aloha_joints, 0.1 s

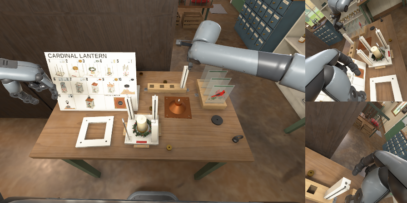R joints 72 57 -77 95 51 -65 75, 697 -173 1060, 0 1 -100, 98 -18 -1, 28, tips 17 16 124, 26 77 125, 6 44 75, -13 40 67. L joints 118 131 -123 118 -54 66 119, 387 331 1168, 0 0 -100, -50 86 0, 20, tips 17 -21 123, 26 -72 124, 6 -43 75, -13 -40 67. Torso joints 751. Base. Head 1 53. Camera 125 2 1497, 60 1 -80, 2 -100 0
[2.053, 2.294, -2.142, 2.068, -0.948, 1.151, 2.083, 0.21, 0.017, -0.021, 0.123, 0.026, -0.072, 0.124, 0.006, -0.043, 0.075, -0.013, -0.040, 0.067, 1.250, 0.992, -1.339, 1.655, 0.884, -1.127, 1.306, 0.30, 0.017, 0.016, 0.124, 0.026, 0.077, 0.125, 0.006, 0.044, 0.075, -0.013, 0.040, 0.067, 0.751, 0.000, 0.000, 0.000, 0.016, 0.921]

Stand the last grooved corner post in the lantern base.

[2.053, 2.297, -2.140, 2.071, -0.949, 1.153, 2.086, 0.21, 0.017, -0.021, 0.123, 0.026, -0.072, 0.124, 0.006, -0.044, 0.074, -0.013, -0.040, 0.066, 1.249, 0.939, -1.350, 1.596, 0.852, -1.138, 1.344, 0.30, 0.017, 0.016, 0.123, 0.026, 0.077, 0.125, 0.006, 0.043, 0.075, -0.013, 0.040, 0.066, 0.751, 0.000, 0.000, 0.000, 0.016, 0.921]
